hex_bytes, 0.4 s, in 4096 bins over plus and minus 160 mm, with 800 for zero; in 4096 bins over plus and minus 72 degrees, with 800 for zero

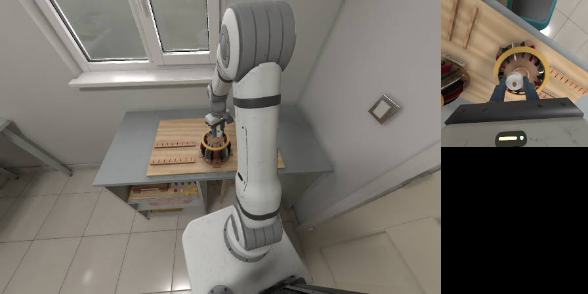R -10 569 545, 0 100 1, -78 1 -63, 36. Base. Head -20 52. Camera 760, 0 78 62, 100 0 0

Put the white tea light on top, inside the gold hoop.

7C68BD916800800800B00800800800800800
